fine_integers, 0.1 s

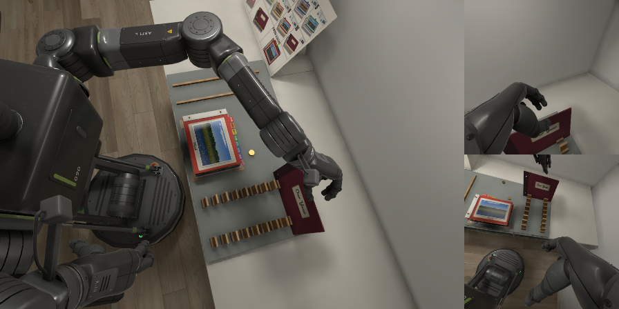R 252 -190 1104, -43 22 -88, 90 -1 -44, 96, tips 15 -12 123, 23 106 124, 6 106 125, -10 40 66, -22 39 60. L 689 -39 1018, 18 -50 -84, -96 -27 -5, 25, tips 15 -27 124, 24 -67 125, 6 -67 126, -10 -40 66, -21 -39 59. Base. Camera 426 -155 1592, 6 33 -94, 99 8 9
25155,-19049,110358,-19427,-18199,2269,9600,1507,-1225,12300,2329,10557,12428,590,10632,12533,-984,4037,6603,-2153,3864,6013,68859,-3896,101807,21833,-16856,6755,2528,1484,-2676,12436,2409,-6676,12506,590,-6732,12563,-978,-3991,6621,-2128,-3924,5931,0,0,0

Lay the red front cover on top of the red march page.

25159,-19074,110366,-19430,-18201,2261,9600,1492,-1200,12307,2333,10557,12427,544,10633,12532,-986,4041,6654,-2086,3839,6042,70679,-7285,100580,22251,-16034,6983,2537,1497,-2656,12439,2407,-6699,12505,587,-6736,12561,-979,-3990,6629,-2108,-3934,5931,1,1,-1
